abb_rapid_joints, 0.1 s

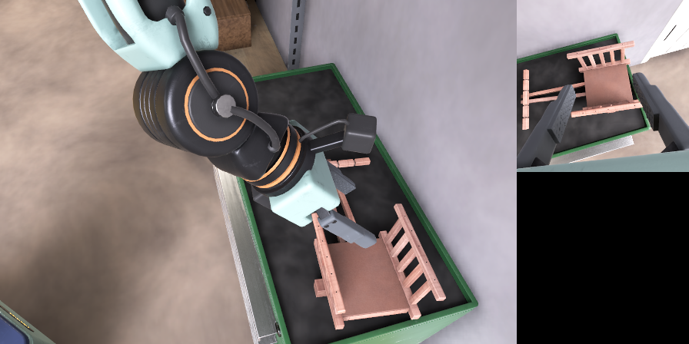R joints 26 77 -32 96 -15 -31 -137, 439 -541 218, 35 -59 -73, -79 -61 11, 64. Torso joints 25. Camera 202 -554 584, 51 30 -81, 51 -86 -1
MoveAbsJ [25.9,77.4,-32.2,96.3,-14.7,-31.0,-137.4], vmax, fine, tool0;
g_MoveTo 63.8;
Set_torso [25.0];

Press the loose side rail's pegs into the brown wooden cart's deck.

MoveAbsJ [25.5,75.9,-32.4,98.3,-15.1,-31.3,-137.5], vmax, fine, tool0;
Set_torso [24.1];
